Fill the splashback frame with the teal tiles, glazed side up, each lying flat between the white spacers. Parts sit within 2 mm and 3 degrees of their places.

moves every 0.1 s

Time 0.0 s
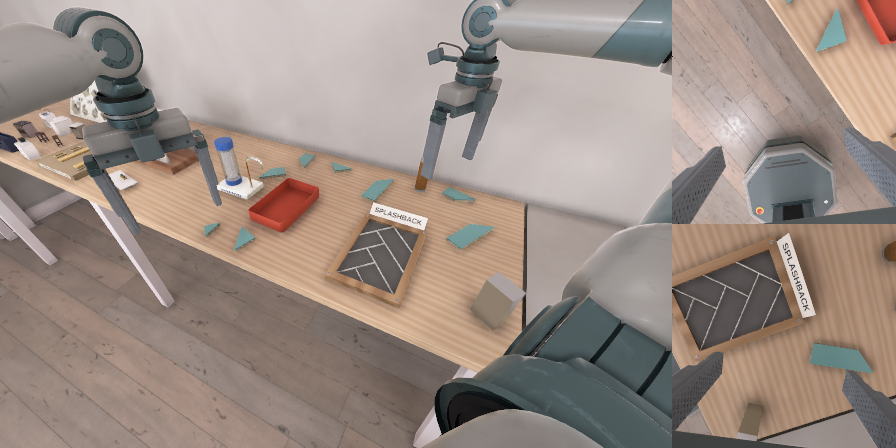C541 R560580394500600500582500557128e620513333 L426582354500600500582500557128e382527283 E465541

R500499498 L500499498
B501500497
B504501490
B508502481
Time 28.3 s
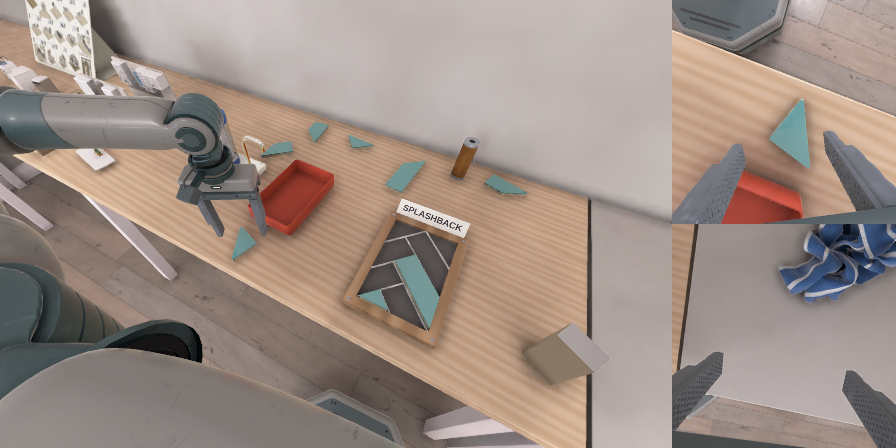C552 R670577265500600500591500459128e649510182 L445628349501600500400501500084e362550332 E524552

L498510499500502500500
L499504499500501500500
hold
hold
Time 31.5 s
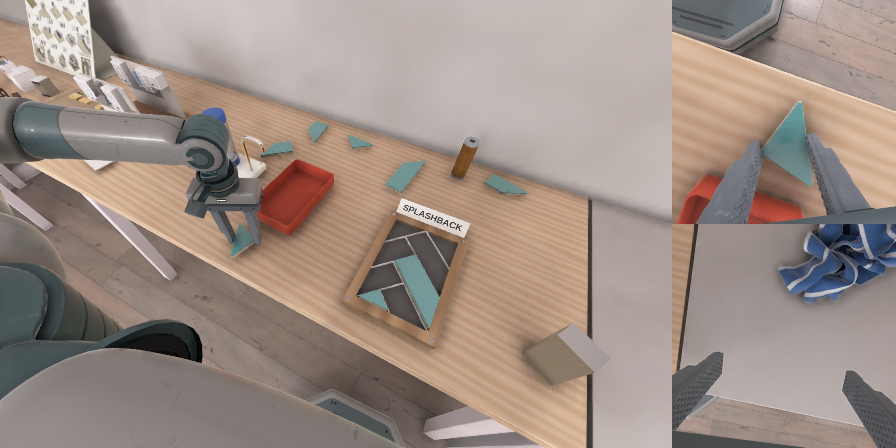C552 R670576265500600500591500459128e649510182 L445635349500600500400500501049e363552333 E524552

L518446496500488500500
L529446494500482501500e525482526
L543454494500475501500e539480539
L553465495499470500500
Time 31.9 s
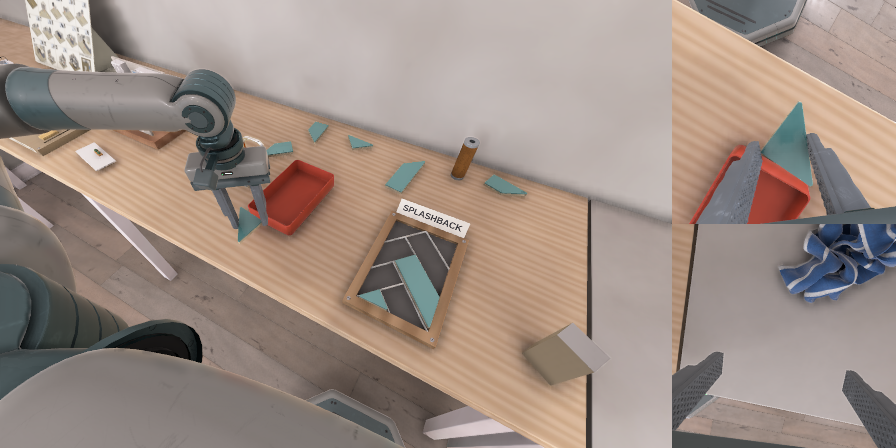C552 R670577265500600500591500459128e649510182 L452619348500600500401500485049e370546340 E524552

L560478496499466500500
L564488497499463500500
L565498499500462500500
L565505501500462499500
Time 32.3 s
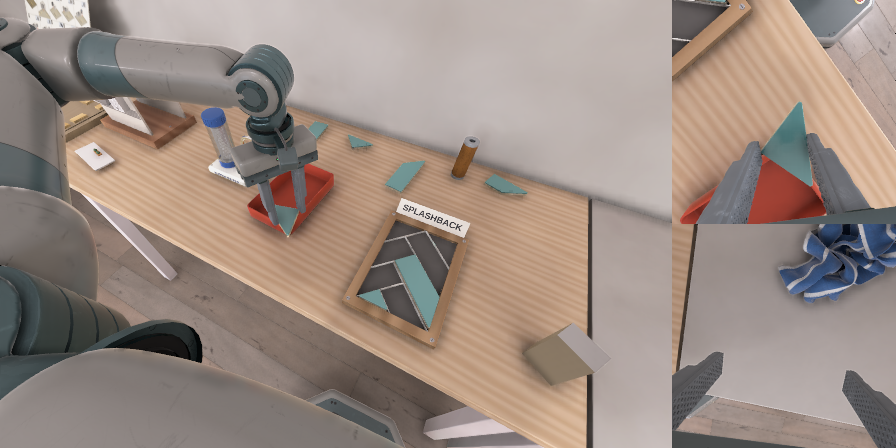C552 R670576265500600500591500459128e649510182 L476611347499600500418499442049e392542356 E524552

L565510504500463499500e568501531
L564513506501464499500e567503526
L563516508501465499500e567504521
L562518509501465499500e563511517
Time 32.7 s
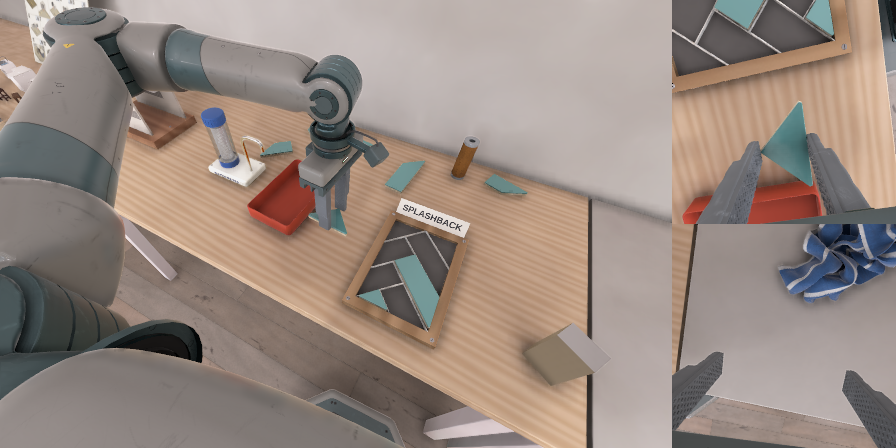C552 R670577264500600500591500459128e649510182 L499615349499600500451499413049e416542366 E524552

L561520512500465499500e561514513
L560521514500466499500e560516510
L558524516500467499500e557515506
Re500503503 L555524517501467499500e554517503
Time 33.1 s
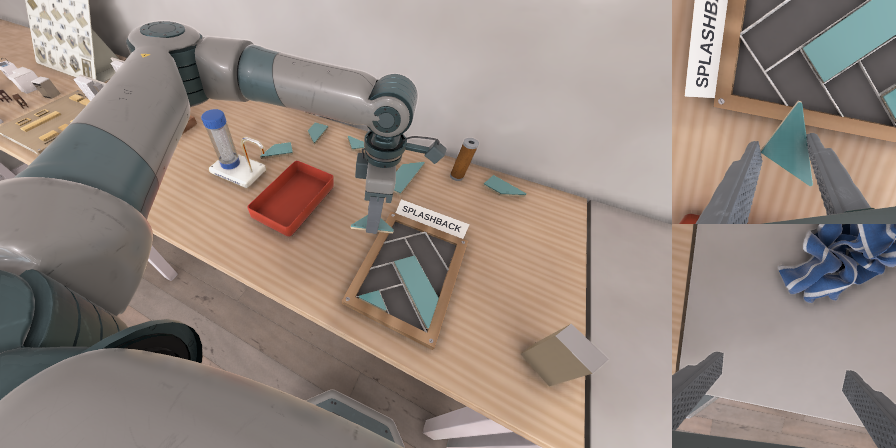C552 R670577264500600500591500459128e649510182 L520624354500600499490499401049e437548369 E524552

L548522517501470499500e548517500
L538519515501474499500e537514499
L524515511501481499500
L512511507501487499500
